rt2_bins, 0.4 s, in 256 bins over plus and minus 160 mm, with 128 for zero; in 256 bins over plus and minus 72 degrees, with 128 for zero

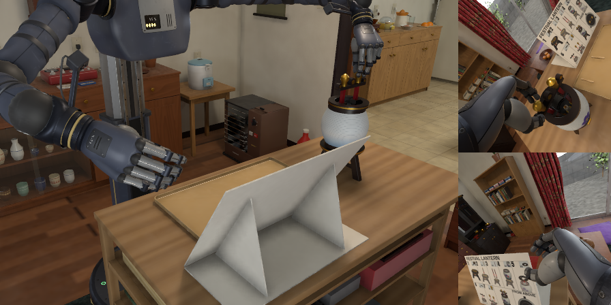R 654 -380 327, 18 86 -48, 98 -20 1, 34, tips 15 23 125, 21 71 125, 4 71 125, -12 72 122, -28 74 109. L 568 404 330, -1 1 -100, -76 64 1, 31, tips 15 -23 124, 23 -69 125, 6 -70 125, -10 -41 63, -22 -40 56. Base. Camera 1157 -756 618, -64 65 -41, 71 70 1

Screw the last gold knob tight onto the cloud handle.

0 128 128 128 128 128 128 164 128 128 128 128 128 128 128 128 128 128 128 128 128 128 128 128 128 128 128 128 189 172 128 128 128 128 128 128 128 128 128 128 129 131 128 129 129 128 128 128
